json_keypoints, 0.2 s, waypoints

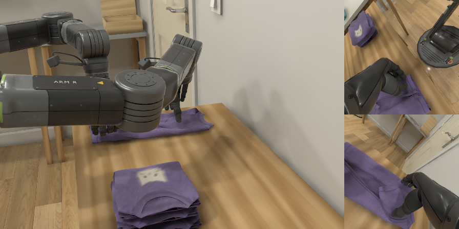R 589 63 46, 0 -1 -100, 17 99 -1, 86, tips 11 -4 124, 21 97 126, 4 97 126, -13 97 121, -28 98 106. L 369 57 44, 7 40 -91, 15 90 41, 10, tips 15 -30 124, 21 -56 126, 4 -55 125, -13 -56 122, -28 -69 110. Base. Camera 147 -993 489, 36 86 -37, 91 -40 -5
{"right": {"points": [588.9, 63.5, 165.6, 579.7, 10.6, 45.9, 597.5, 115.1, 45.3], "thumb": [11.4, -4.0, 124.5], "index": [20.9, 96.9, 125.6], "middle": [4.1, 97.3, 125.7], "ring": [-12.6, 97.2, 121.3], "little": [-27.6, 97.8, 105.8]}, "left": {"points": [360.4, 8.5, 153.4, 371.0, 70.2, 50.0, 366.3, 43.1, 37.7], "thumb": [15.4, -30.4, 124.2], "index": [21.0, -55.5, 125.5], "middle": [3.9, -55.5, 125.1], "ring": [-12.9, -56.3, 121.8], "little": [-27.8, -68.7, 109.6]}, "base": [0.0, 0.0, 0.000]}

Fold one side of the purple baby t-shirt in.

{"right": {"points": [589.2, 63.3, 168.8, 579.9, 10.5, 49.1, 597.8, 114.9, 48.5], "thumb": [11.3, -3.7, 124.3], "index": [20.8, 96.7, 125.7], "middle": [4.2, 96.9, 125.7], "ring": [-12.6, 97.4, 121.3], "little": [-27.3, 97.6, 106.0]}, "left": {"points": [360.9, 10.1, 156.7, 371.1, 70.6, 52.4, 366.2, 42.6, 40.3], "thumb": [14.8, -30.3, 124.4], "index": [21.0, -56.0, 125.6], "middle": [3.8, -55.4, 125.6], "ring": [-13.0, -56.2, 121.8], "little": [-28.3, -68.7, 110.2]}, "base": [0.4, -0.2, -0.001]}
